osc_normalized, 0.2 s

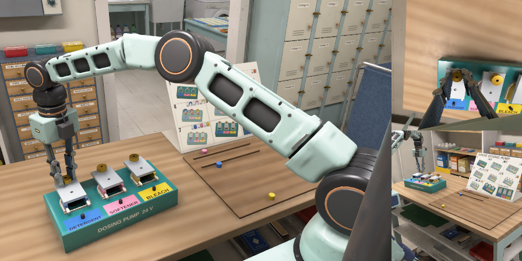R 582 380 119, 0 1 -100, 48 -88 -1, 26. Base. Camera -201 415 635, 78 -42 -46, -46 -89 3

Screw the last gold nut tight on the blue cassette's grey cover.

[0.004, -0.011, -0.001, -0.006, -0.005, -0.636, 0.77, 0.000, 0.000, 0.000]
